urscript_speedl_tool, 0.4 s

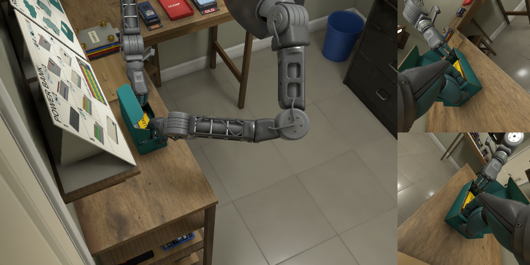R -228 1265 1099, -25 96 -11, 41 0 -91, 4, tips 16 37 123, 24 56 124, 6 56 124, -10 43 56. L -142 1266 919, -25 96 -13, 43 -1 -91, 4, tips 16 -38 123, 21 -57 124, 4 -57 124, -12 -57 122. Base. Camera 2110, 0 80 60, 100 0 0

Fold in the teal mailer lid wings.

speedl(in_tool([0.004, 0.001, 0.013, 0.00, 0.00, 0.00]), a=5) # right
rq_move(255) # right
set_thumb([0.000, 0.000, 0.000]) # right
set_index([0.000, 0.000, 0.000]) # right
set_middle([0.000, 0.000, 0.000]) # right
set_ring([0.000, 0.000, 0.000]) # right
speedl(in_tool([0.000, 0.000, 0.000, 0.00, 0.00, 0.00]), a=5) # left
rq_move(231) # left
set_thumb([-0.005, 0.066, 0.026]) # left
set_index([-0.001, -0.035, 0.010]) # left
set_middle([-0.001, -0.024, 0.007]) # left
set_ring([-0.002, -0.020, 0.004]) # left
set_base([0.000, 0.000, 0.000])
